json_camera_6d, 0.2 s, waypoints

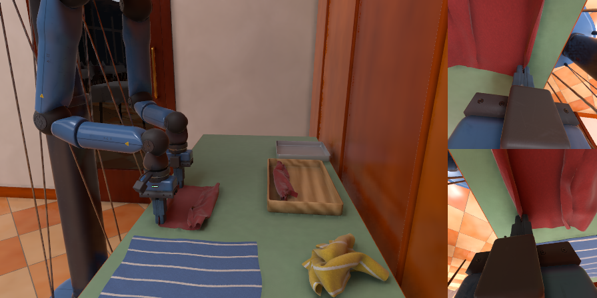R -179 197 925, 2 96 28, 99 2 -13, 3. L -157 124 1159, 2 96 28, -99 -2 13, 2. Base. Camera 468, -1 -96 -29
{"right": {"position": [-0.179, 0.197, 0.925], "rotation": [0.130, -0.283, 0.950, 0.991, 0.021, -0.130], "gripper": 0.003}, "left": {"position": [-0.157, 0.124, 1.159], "rotation": [-0.134, 0.283, -0.950, -0.991, -0.022, 0.134], "gripper": 0.002}, "base": [0.000, 0.000, 0.000]}

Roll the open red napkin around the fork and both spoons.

{"right": {"position": [-0.180, 0.197, 0.925], "rotation": [0.130, -0.283, 0.950, 0.991, 0.027, -0.127], "gripper": 0.000}, "left": {"position": [-0.158, 0.124, 1.162], "rotation": [-0.135, 0.289, -0.948, -0.991, -0.030, 0.132], "gripper": 0.000}, "base": [0.000, 0.000, 0.000]}
